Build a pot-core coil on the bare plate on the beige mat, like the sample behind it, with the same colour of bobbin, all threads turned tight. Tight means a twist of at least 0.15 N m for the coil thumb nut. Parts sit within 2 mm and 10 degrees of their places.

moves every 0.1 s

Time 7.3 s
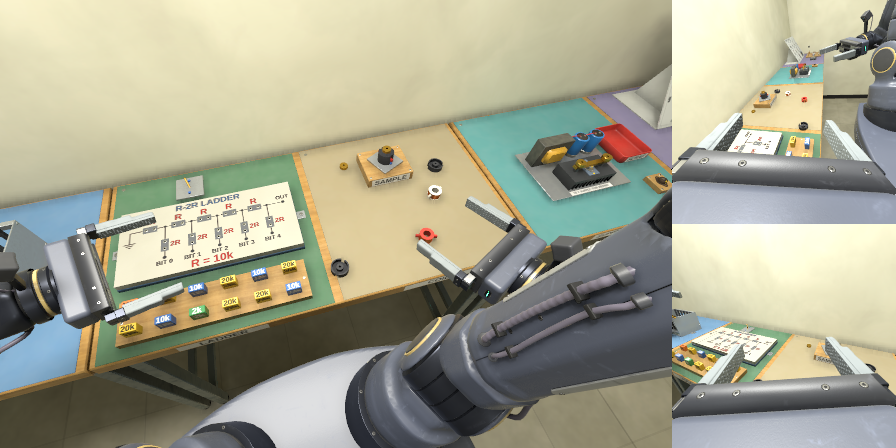C555 R544610325436510576576493565110e555531269 L439607312582521553548525416110e410537231

R500500499500500500460 L500500499500500500460
R502502505499500499460 L499501503499498500460
R504506513497500498460 L497504509498495500460
R507513524495501496500 L494508517495492500500
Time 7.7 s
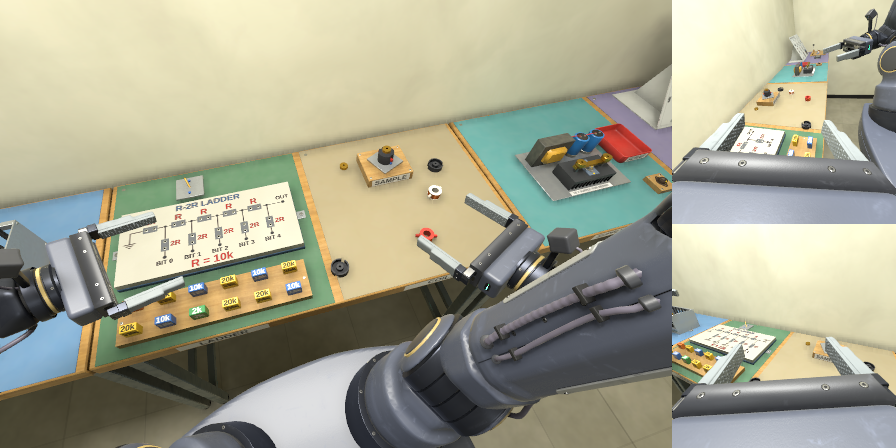C555 R545611329436514576576494565106e556531270 L438608314579522557552523418098e410537232

R510519535492501494500 L491512525493488499460
R512522542490501493465 L488514530492485499460
R513524547489502493500 L487516533491484499460
R514525548489502492500 L486517533491483500500
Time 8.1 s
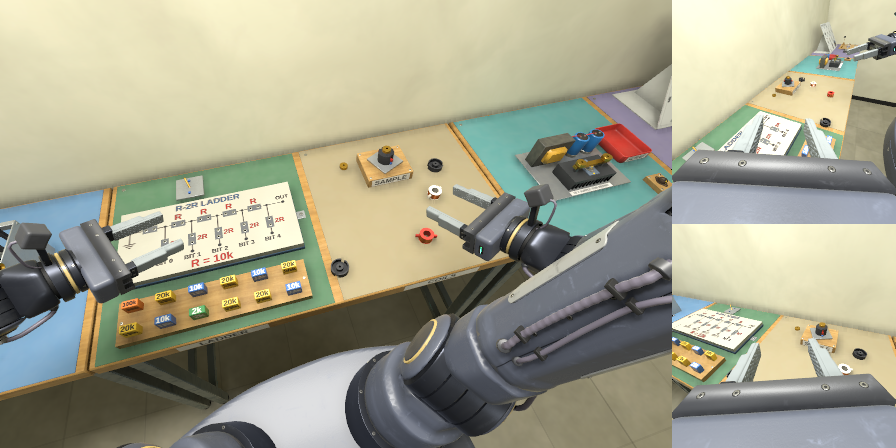C555 R550621347439531573576496565064e563533275 L433615327567529569569512429047e407539236

R514526548489502492500 L486517534491483500500
R515525547490502492500 L486516532491483500500
R515525547489502492500 L486516532491483499500
R515524547489502492500 L485516531491483499500
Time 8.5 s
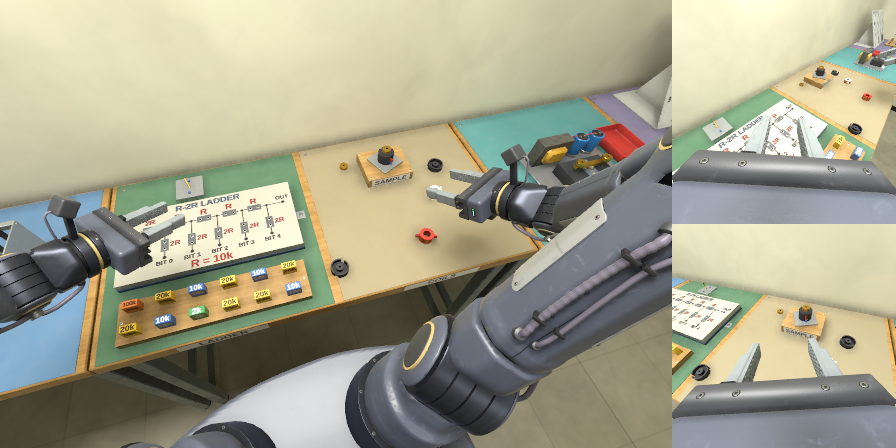C555 R556632367445548568577497564064e570537287 L427622341549538578584503446036e403541242

R514524547489502491500 L485516532491483500500
R514524546489502491500 L486516532491483500500
R515524546490502492500 L486516531492483500500
R515524546490502492500 L485516530492483499500
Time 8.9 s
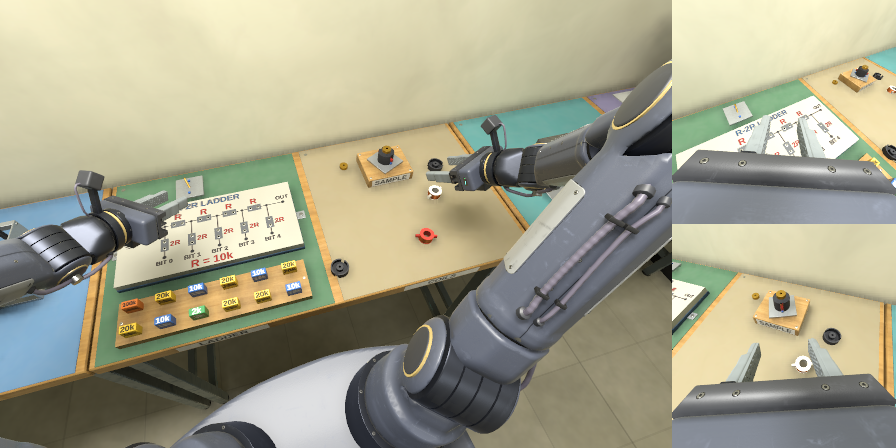C556 R562642387453564560578499563064e573544302 L421630355529549582595497469036e401544251

R515524545489502492500 L485516529491483499500
R515524546489502492500 L485517530490483499500
R515524546489502492500 L486517530491483500500
R514522543490501492500 L485516529491483500500
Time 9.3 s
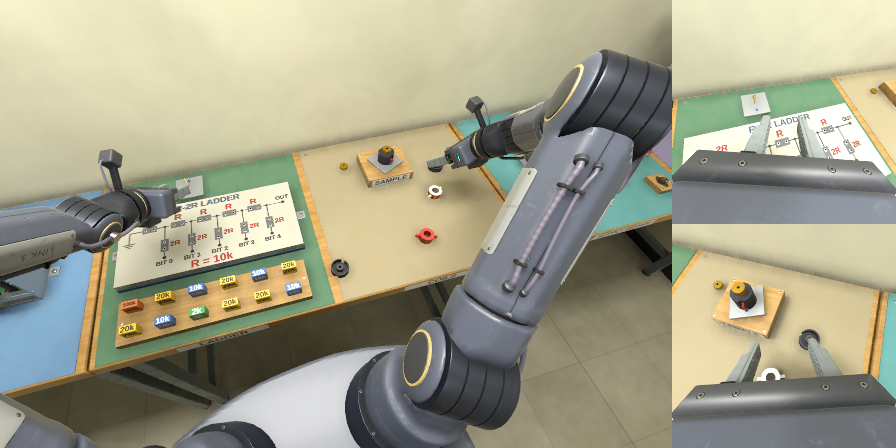C556 R569653407462578549579500562064e571554320 L416638368510560579600493493036e405546265

R513520540491501492500 L485515529491483500500
R510515531493501494500 L485515528491483499500
R507511521495501496500 L485515529491483499500
R504505510498501498500 L485515528492483500500e527515537
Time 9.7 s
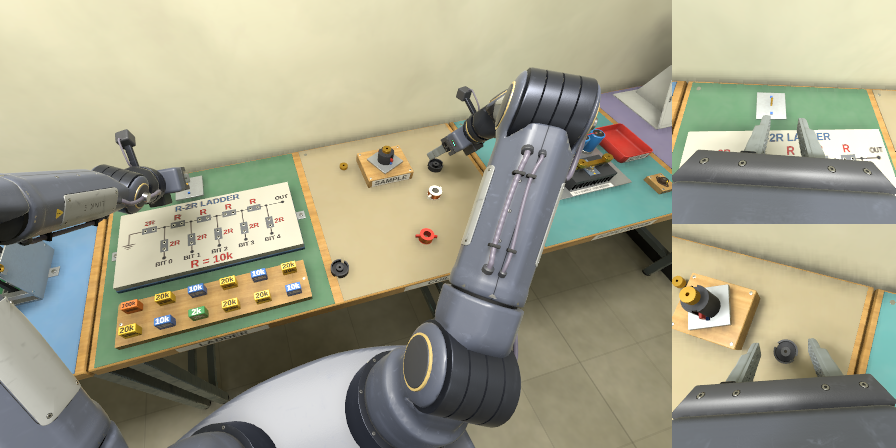C556 R572659418468585541579501561064e565566334 L410644379494570572598492516036e418549280

L486515527492483500500
L485515528492483500500
R500499498 L485516528491483500500
L487515526491484500500e503533530
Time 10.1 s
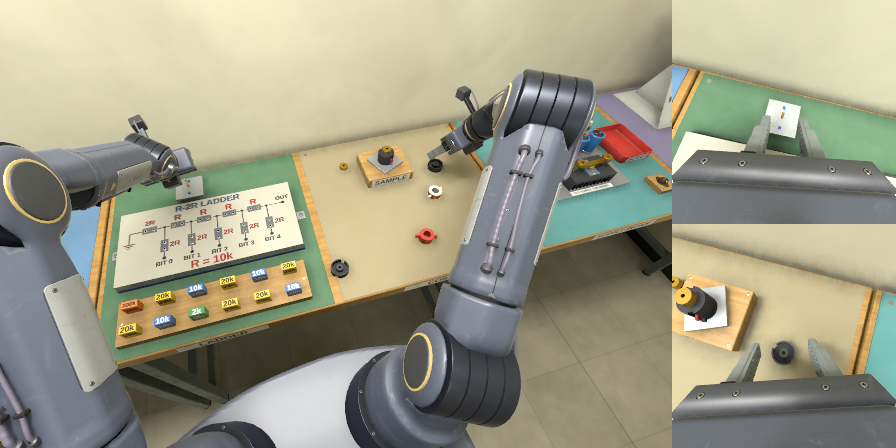C556 R573659419468585541580500561064e565567335 L404652393476579556590496543036e424558294

R500499499 L488514523492485499500
L489511518494488499500
L493507512496492500500
L496503506498496500500
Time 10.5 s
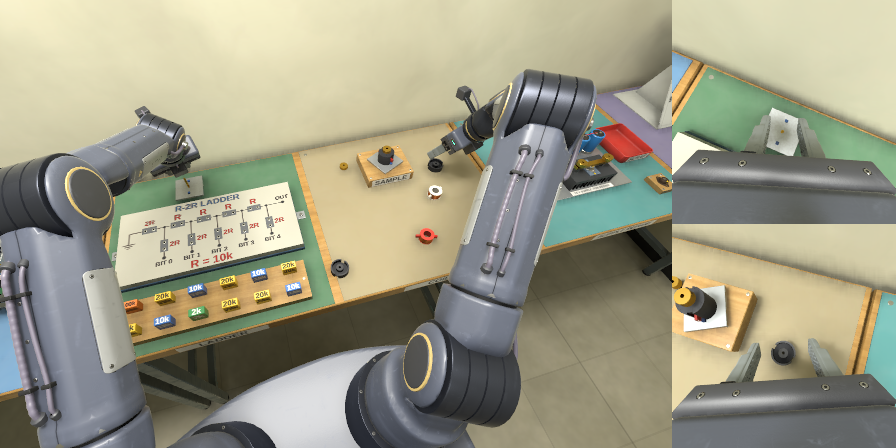C556 R573659419468585541580500561064e565566334 L401656400470584546583500556036e425570303

L498501501500498500500
hold
hold
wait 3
R499498498 L499498498
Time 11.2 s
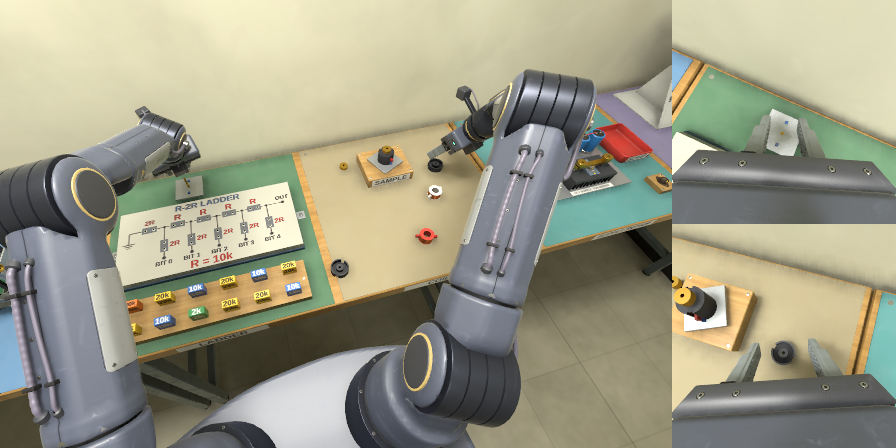C556 R573659419468585541580500561064e565566334 L400656401469584545582500557036e425572304

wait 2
L500499498
hold
L500501498
L501508497
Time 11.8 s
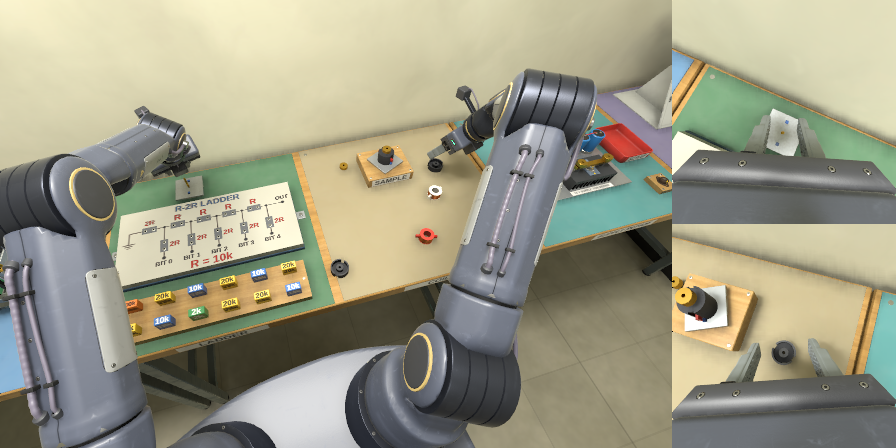C556 R573659419468585541580500561064e565566334 L400656400469584545582500557036e425571304

L502516496
L503523496
L502525496
L501521496
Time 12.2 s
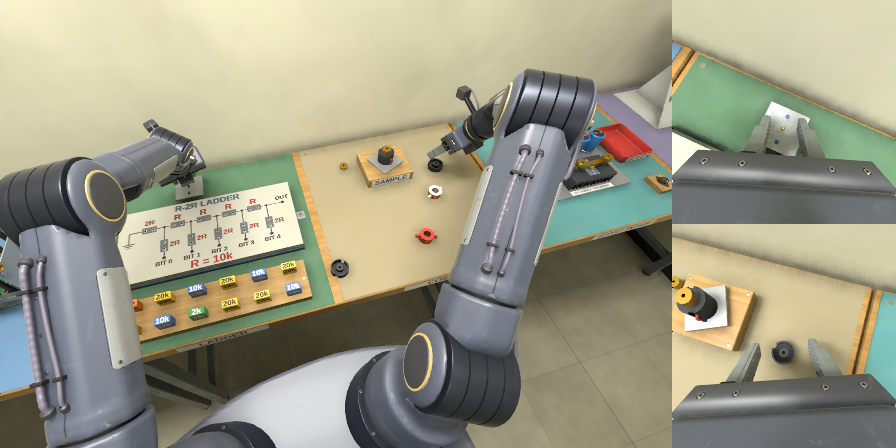C556 R573659419468585541580500561064e565566334 L401665399469584545582500557036e426574306

L500513498
L500506499500500500500
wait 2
L500499498500500500464
hold
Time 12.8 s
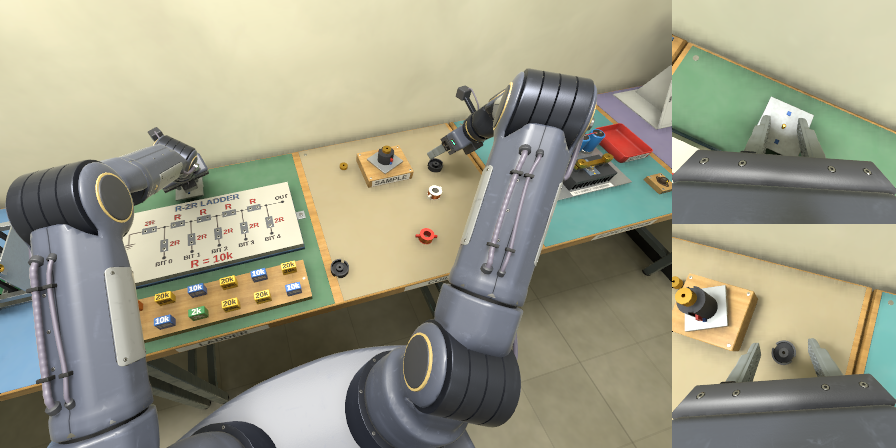C556 R573659419468585541580500561064e565566334 L402669399469584545582500557036e427576307

hold
hold
hold
hold
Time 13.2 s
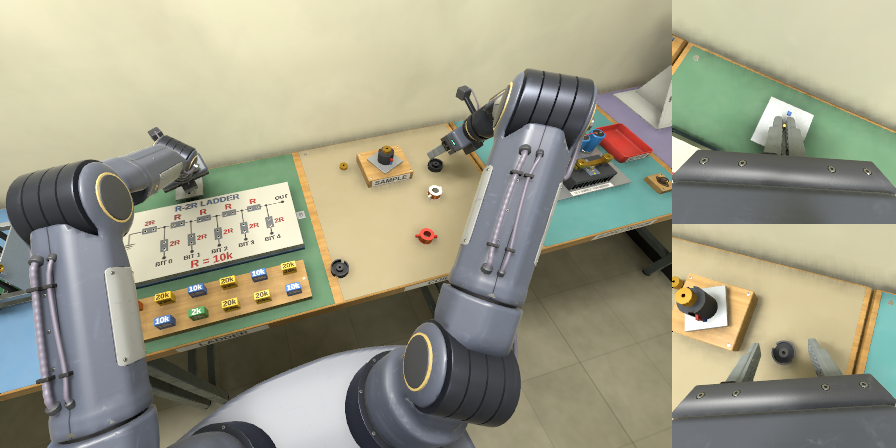C556 R573659419468585541580500561064e565566334 L401669399469584545582500557004e427576307

hold
hold
hold
R500503499 L500493499
R500510499 L500483499
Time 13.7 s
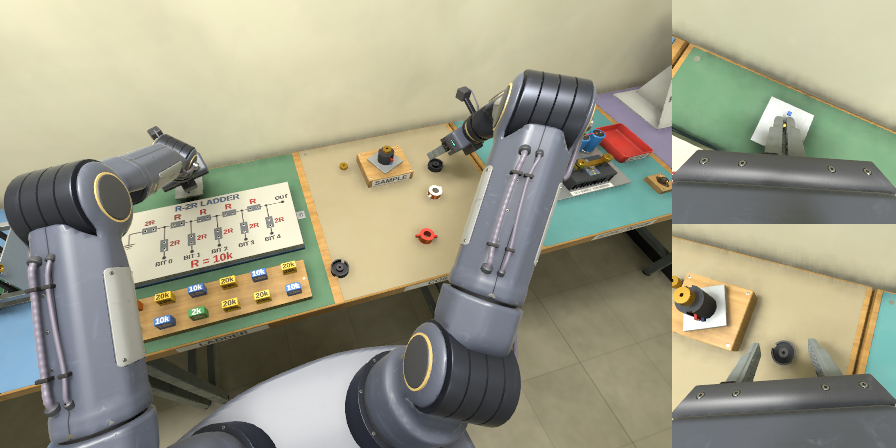C556 R573660419468585541580500561064e565567334 L402667399469584545582500557004e427576307

R500518499500500499500 L500469499
R500523500 L501456498500501500500
R500522500 L507449497500505500500
R500517500 L515446496500509500500
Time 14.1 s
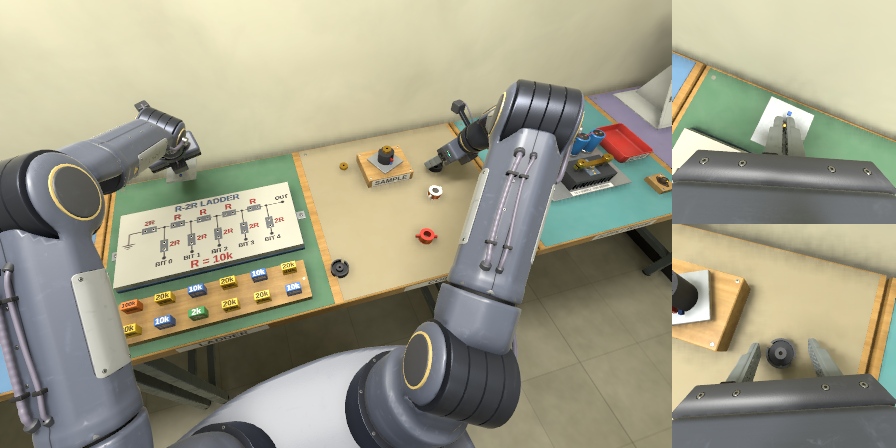C556 R573670420469586541580500561064e566572337 L404649398471584546585500553004e425567301

R500509499 L522456494500513500500
R500503499 L529469492500517500500
L532484491500519500500
L534495491500520500500
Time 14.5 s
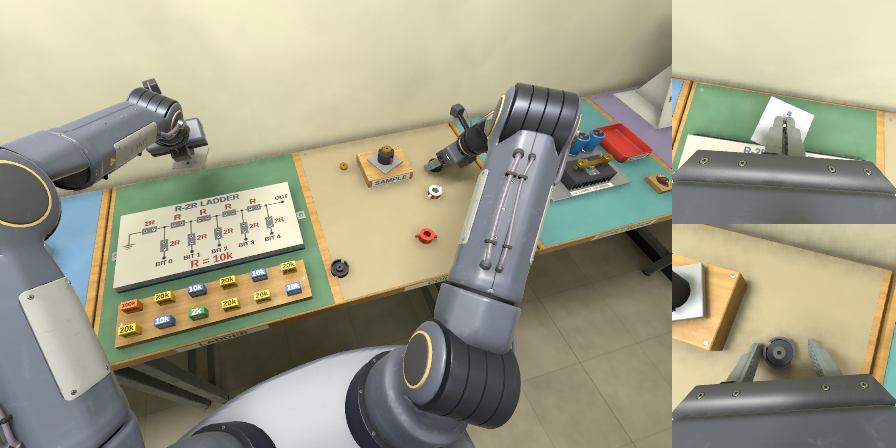C556 R573672420469586541580500561064e567573338 L416638396483584552595501531004e422559293

L533502491500519500500
L533504491500520499500
L533504491500520499500
L534504490500519500500e493501498
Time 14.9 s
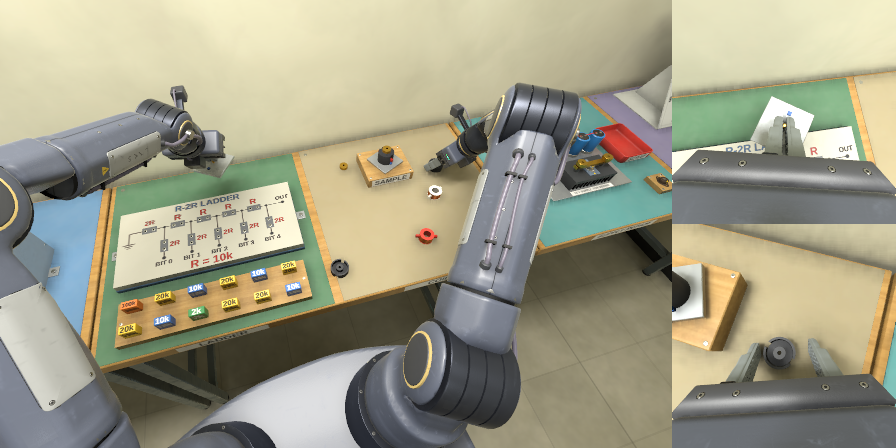C556 R573672420469586541580500561064e567573338 L431640392499584554600500502004e418557290

L534504490500519500500e494502499
L535504490500520500500e492504500
L533504490500520499500e489507501
L533504489500520499500
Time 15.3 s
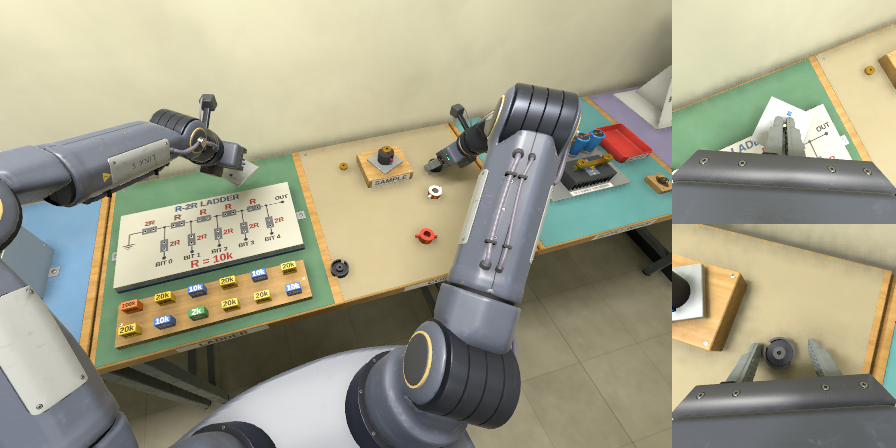C556 R573672420469586541580500561064e567573338 L445642388514584553596500473004e415558290

L533504489500520500500
L534505489500520500500
L534504489500519500500
L533504489500519499500
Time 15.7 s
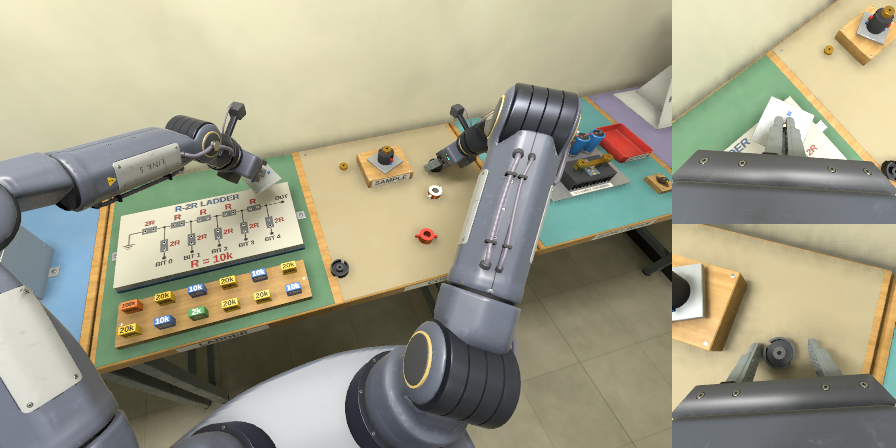C556 R573672420469586541580500561064e567573338 L460644384529584546585500447004e411563292

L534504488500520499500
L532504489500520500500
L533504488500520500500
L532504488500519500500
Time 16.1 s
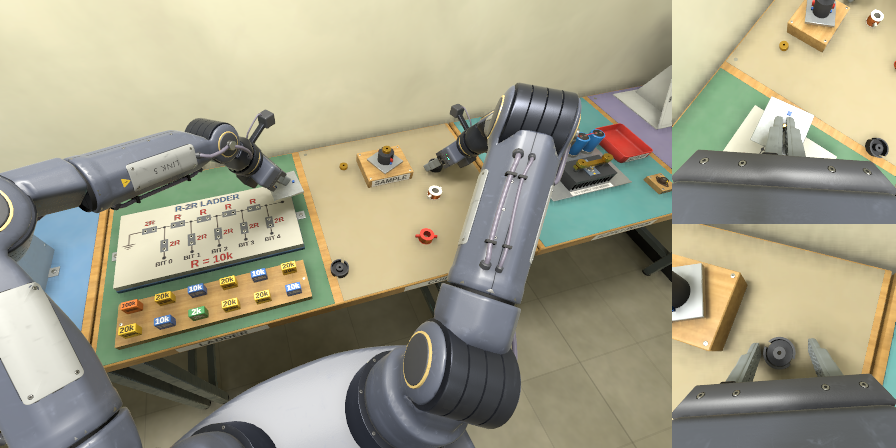C556 R573672420469586541580500561064e567573338 L474646380541584536566500425004e409569296

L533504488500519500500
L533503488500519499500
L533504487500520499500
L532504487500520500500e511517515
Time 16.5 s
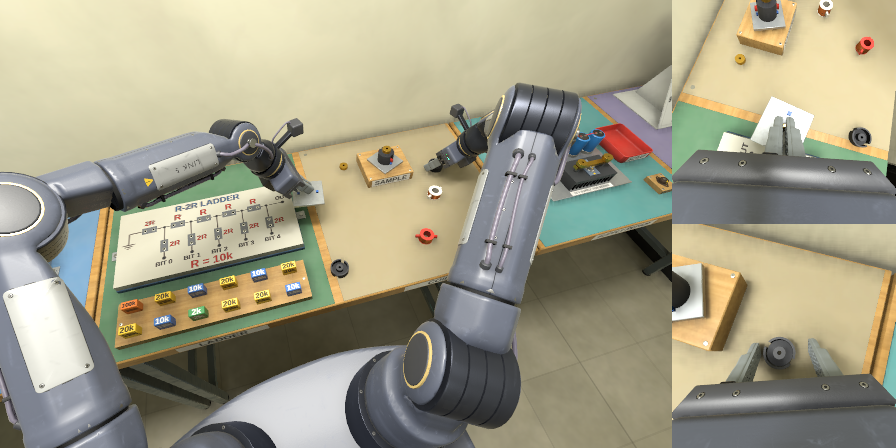C556 R573672420469586541580500561064e567573338 L488648375550584522542500409004e411577302

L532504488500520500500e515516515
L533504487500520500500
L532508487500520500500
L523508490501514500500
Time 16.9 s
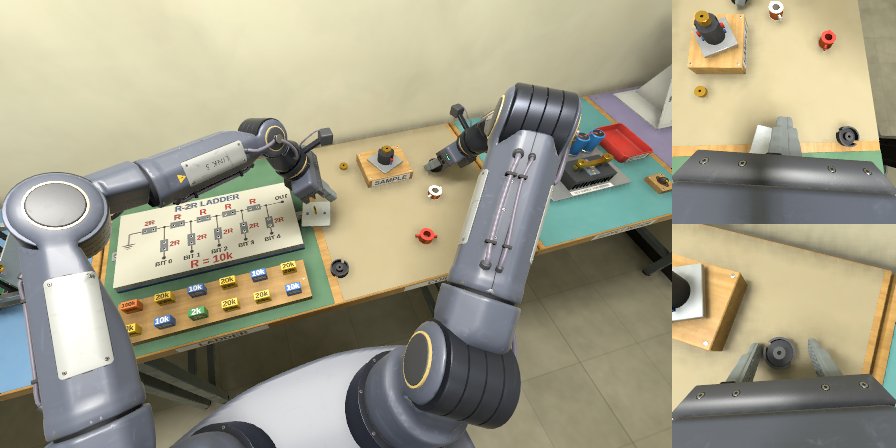C556 R573672420469586541580500561064e566573338 L501651370554584507514500401000e418583308

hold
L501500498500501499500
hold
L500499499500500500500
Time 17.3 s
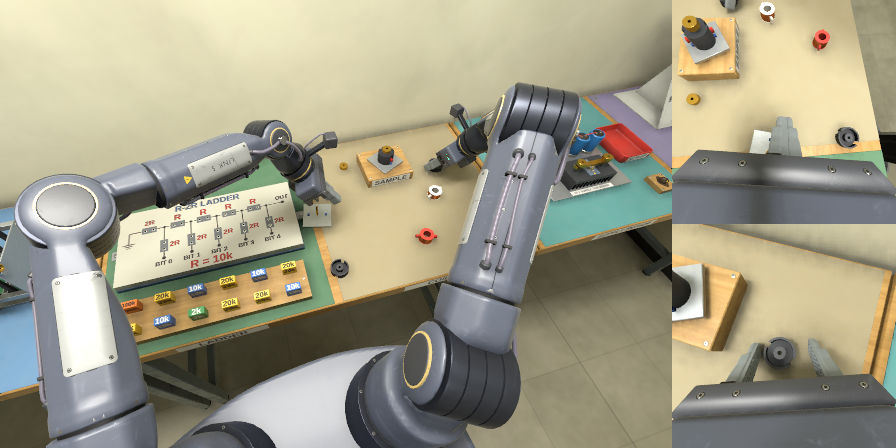C556 R573672420469586541580500561064e566573338 L503652369555584506512500401000e419585309

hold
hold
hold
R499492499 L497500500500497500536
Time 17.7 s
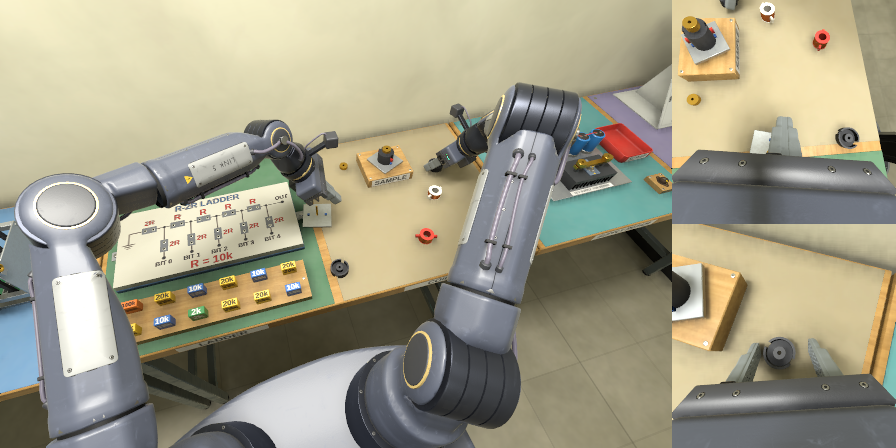C556 R573671420469586541580500561064e566573338 L503652370554584507512500401000e419585309

R499484499 L495501501500493500500
R500477499 L492502502500488501500
R500474498 L490503504500485501500
R499478498 L489504505500483501500
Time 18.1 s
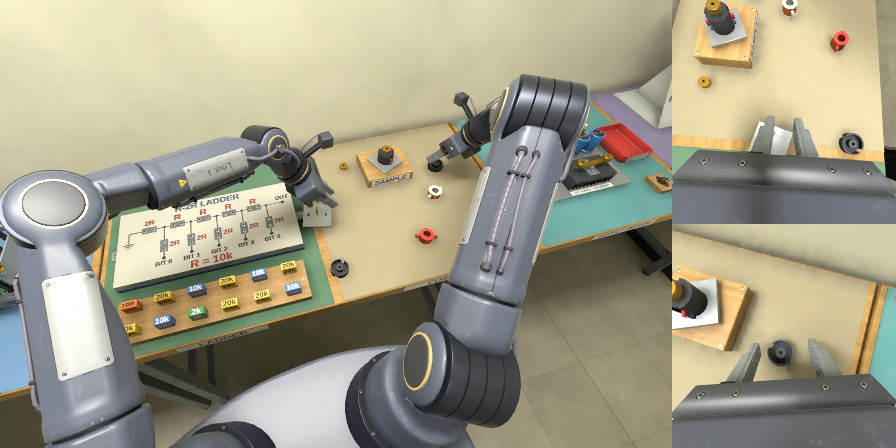C556 R573662420469586541580499560064e565569336 L499653371551584516530500405032e418582307

R499484499 L488505505499481501500
R500492499 L487504505499481501500
R500496499500501500500 L487504505500481501500
L488504505500483501500
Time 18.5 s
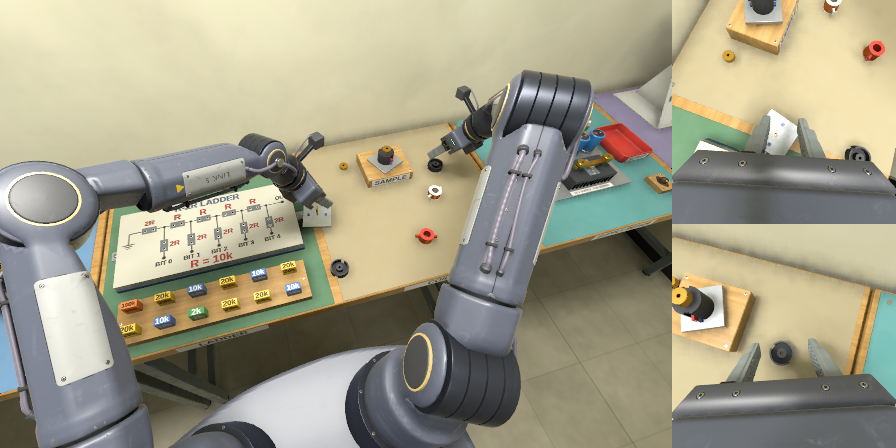C556 R573660420469586541580500560064e564567335 L494655374544585528555500416036e419575304

L489503504500484501500
L491503502500488501500
L495501501500493501500
L497500500
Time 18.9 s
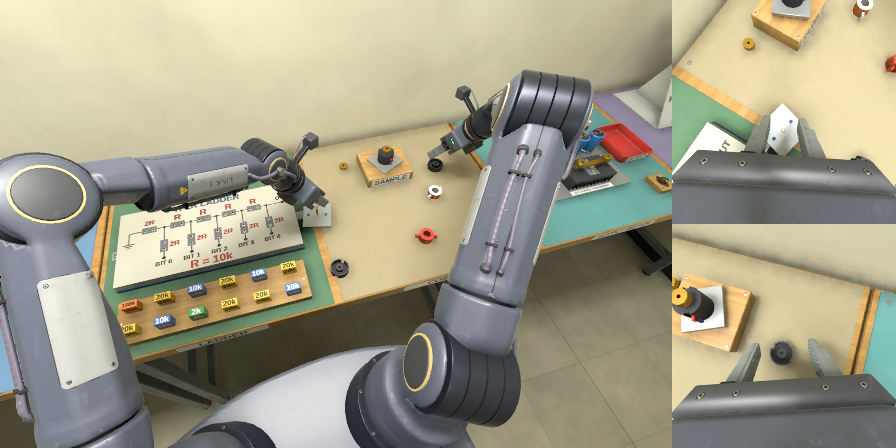C556 R573660420469586541580500560064e564567335 L491657376538586534567500426036e423570303

L499499499500499500500
hold
hold
L499507498
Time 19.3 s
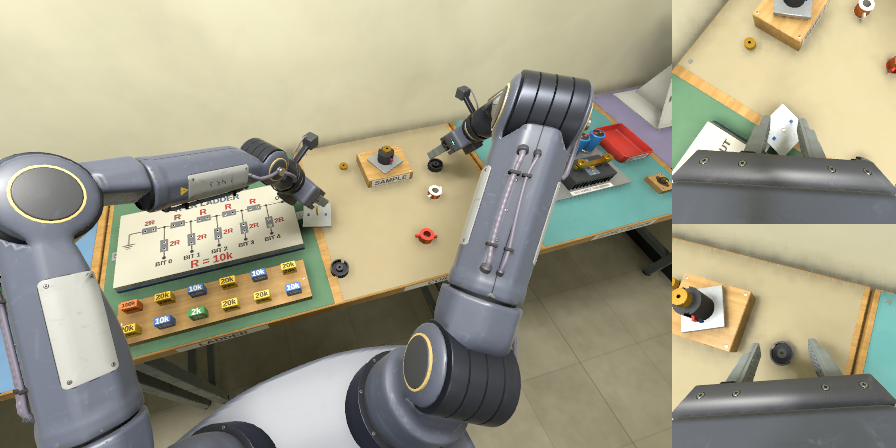C556 R573660420469586541580500560064e564567335 L491657376538586534567500426036e423570303

L499515497e503505504
L498522496e504508506
L499523496
L499521497
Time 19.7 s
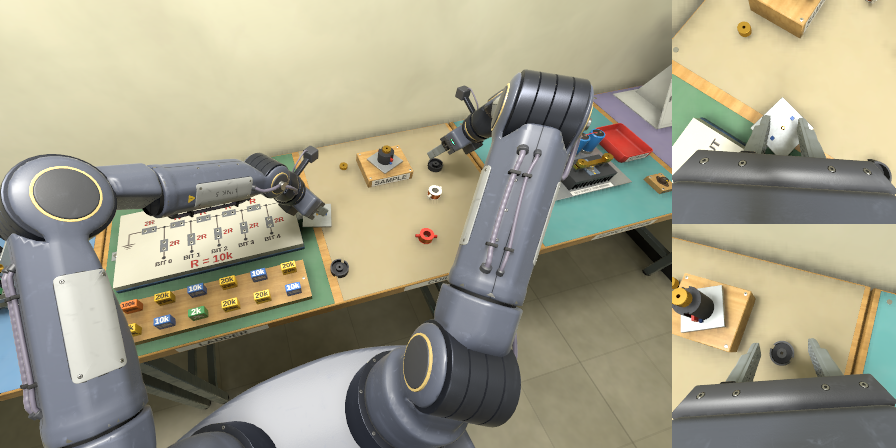C556 R573660420469586541580500560064e564567335 L491666375538586534567500426036e424573305

L499514499
L499505499
L499501499
hold
hold
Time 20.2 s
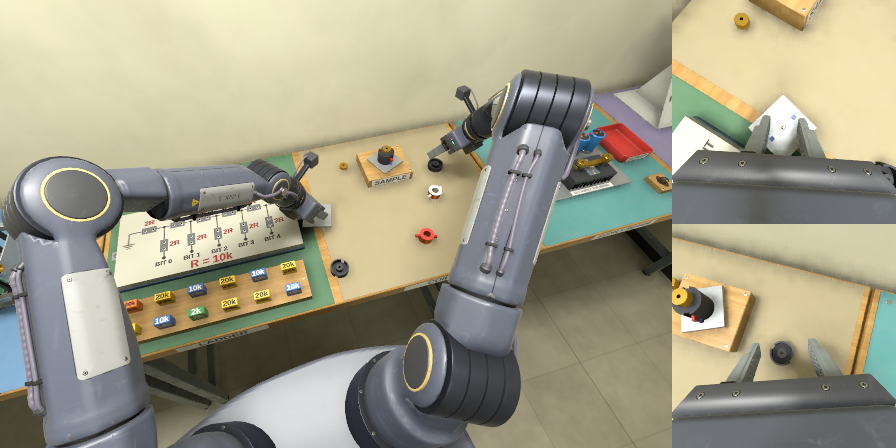C556 R573660420469586541580500560064e564567335 L491669375538586534567500426036e425575306

L500499498500500500464
hold
hold
hold
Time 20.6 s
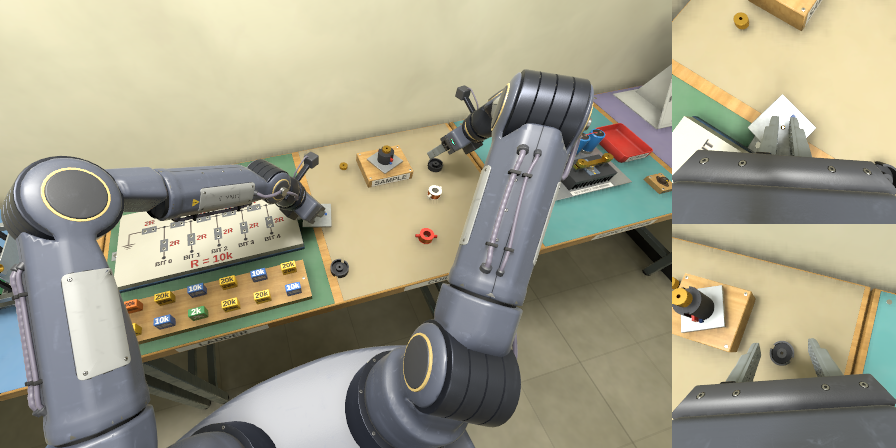C556 R573660420469586541580500560064e564567335 L491669375538586534567500426013e425575306

hold
hold
R500500499 L500498499
R500506499 L500491499
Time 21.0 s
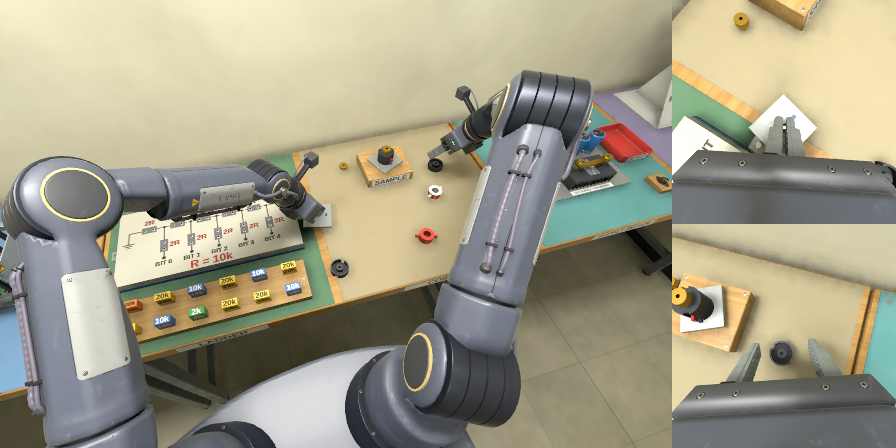C556 R573660420469586541580500560064e564567335 L491669375538586534567500426004e425575306

R500513499 L499481499
R499519498 L499469499
R499523498500499501500 L499459499
R499520499 L500453499
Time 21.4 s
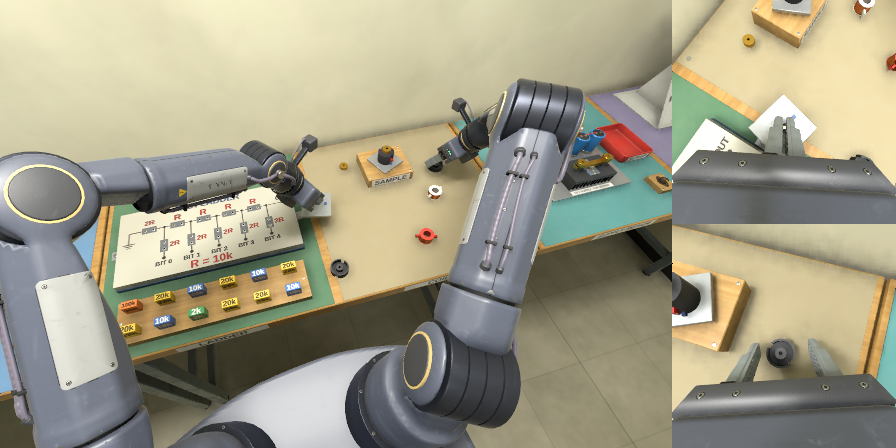C556 R573669420468586541580501561064e566571337 L491655375538586534567500426004e423570302

R500514499 L503451498501502500500e498482487
R500505499 L510456495500506500500e500487491
L516467493500510500500e501496498
R499499499 L522493491500514500500e503510508
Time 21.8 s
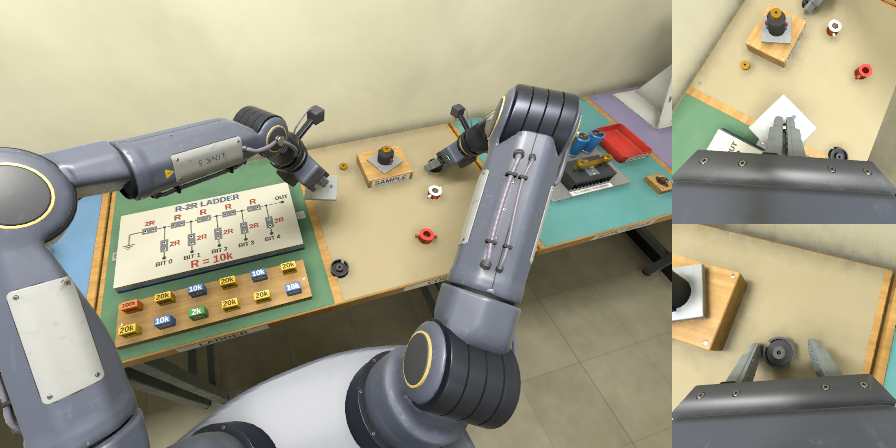C556 R573672420468585541579500561064e567574339 L496639373541586530559501419004e422564298

L526520489500516499500e505521516
L527537489500516499500
L524540490500515500500
L521539490500513500500
